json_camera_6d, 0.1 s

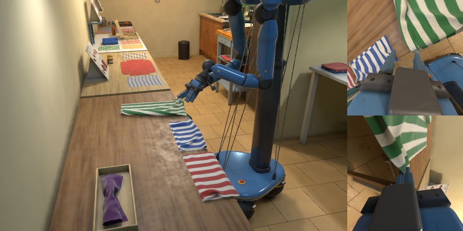R 38 -125 1966, -86 52 4, -48 -75 -45, 5. L 93 -92 1698, -47 84 28, 46 -3 89, 50. Base. Camera 1540, -2 -91 -42
{"right": {"position": [0.038, -0.125, 1.966], "rotation": [0.202, 0.410, -0.890, -0.477, -0.752, -0.455], "gripper": 0.005}, "left": {"position": [0.093, -0.092, 1.698], "rotation": [-0.754, -0.545, 0.368, 0.458, -0.034, 0.888], "gripper": 0.050}, "base": [0.000, 0.000, 0.000]}

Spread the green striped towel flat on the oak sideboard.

{"right": {"position": [0.038, -0.125, 1.966], "rotation": [0.202, 0.409, -0.890, -0.477, -0.752, -0.454], "gripper": 0.000}, "left": {"position": [0.082, -0.091, 1.700], "rotation": [-0.837, -0.486, 0.252, 0.354, -0.129, 0.926], "gripper": 0.050}, "base": [0.000, 0.000, 0.000]}
